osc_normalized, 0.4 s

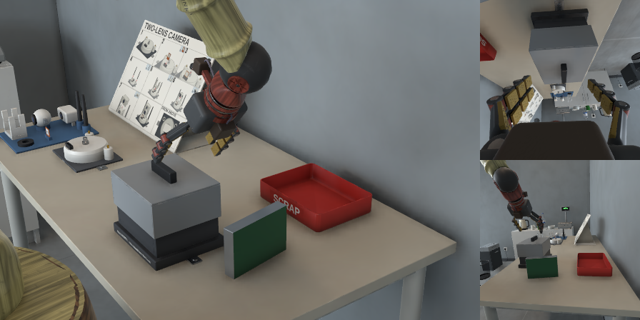R 537 91 221, 14 66 -74, -97 25 4, 110. Camera -270 -753 728, 68 60 -41, 65 -76 -2

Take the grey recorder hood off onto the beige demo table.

[0.030, 0.140, 0.001, -0.142, -0.001, 0.001, 0.17]
